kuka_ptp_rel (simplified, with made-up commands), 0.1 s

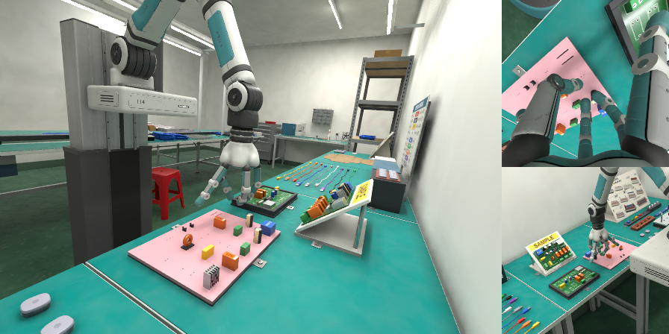R joints 5 45 108 1 27 -6, 552 -42 65, 0 1 -100, 100 1 0, 24, tips 0 -20 146, 109 -35 133, 12 16 147, -12 17 146, -108 -35 134. Torso joints 781. Base. Camera 850 -523 275, -47 86 -22, 86 50 9

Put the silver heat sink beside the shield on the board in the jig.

PTP_REL {A1 2.23, A2 1.14, A3 -2.66, A4 0.02, A5 1.52, A6 -2.25}
GRIP(24.2)
